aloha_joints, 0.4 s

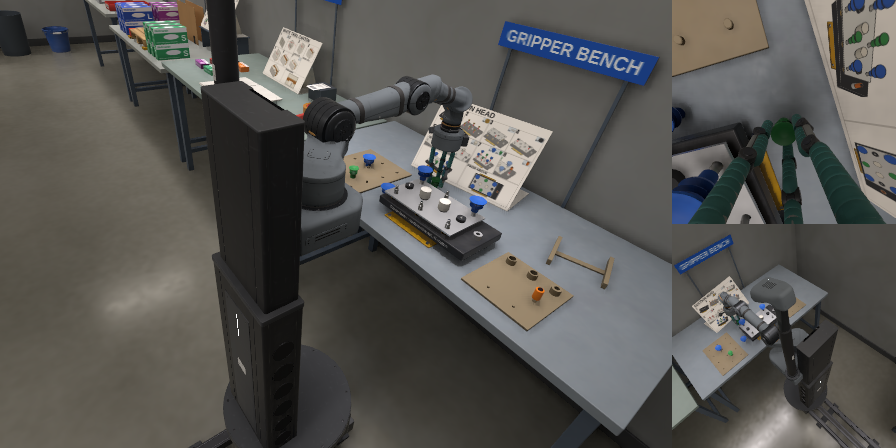R joints -44 43 77 33 -23 82 40, 694 116 47, 1 0 -100, 89 45 1, 36. Torso joints 785. Base. Camera -408 -629 748, 53 61 -59, 79 -60 8
[-0.764, 0.751, 1.349, 0.580, -0.407, 1.427, 0.702, 0.28, 0.785, 0.000, 0.000, 0.000]

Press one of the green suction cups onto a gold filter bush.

[-0.819, 0.847, 1.192, 0.677, -0.437, 1.506, 0.631, 0.23, 0.784, 0.000, 0.000, 0.000]
